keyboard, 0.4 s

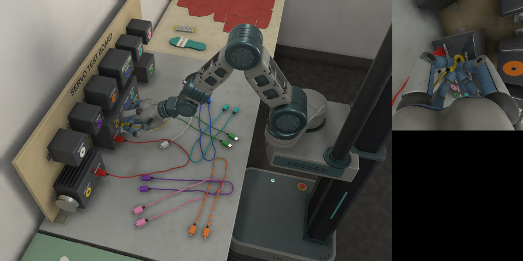R -239 996 894, -84 51 15, -9 -42 90, 12, tips 0 -23 155, 9 0 150, 0 8 150, -15 0 152. Base. Camera 1932, 1 76 65, 100 -1 0

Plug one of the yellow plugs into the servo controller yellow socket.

> a6 w1 x12 thumb 0 -9 7 index 13 0 12 middle 0 13 12 ring -14 -1 12
